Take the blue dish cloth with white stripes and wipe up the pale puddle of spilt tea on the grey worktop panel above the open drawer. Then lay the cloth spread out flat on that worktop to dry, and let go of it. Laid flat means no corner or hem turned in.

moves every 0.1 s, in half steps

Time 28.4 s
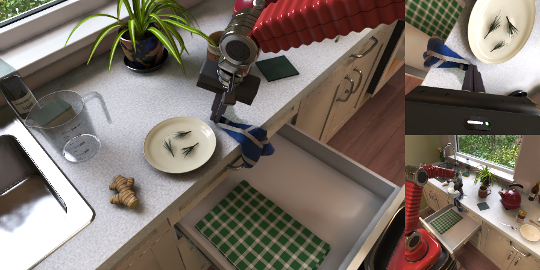C550 R496650386479595521408473528001

R497496526502502502500
R497498526502502502500
R497498526502502504500
R495498526502502504500
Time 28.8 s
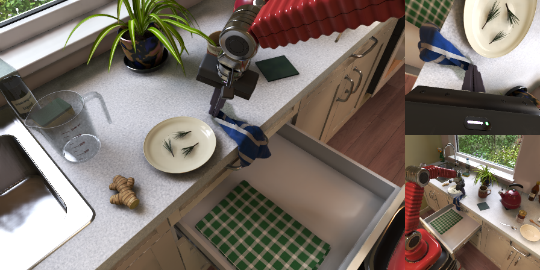C550 R495650391477595523409471529001

R495496526502504502500
R495496526502504502500
R495496526502504504500
R495498526500504504500
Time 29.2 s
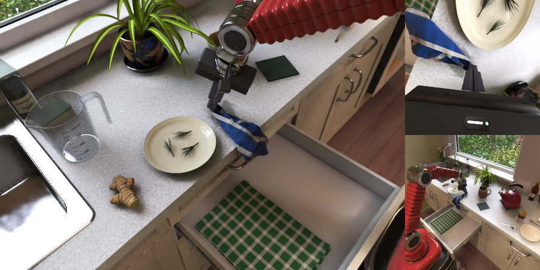C550 R493650397476594524410469531001

R495498524500504504500
R493498524502504504500
R493496526502504504500
R493496526502504504500
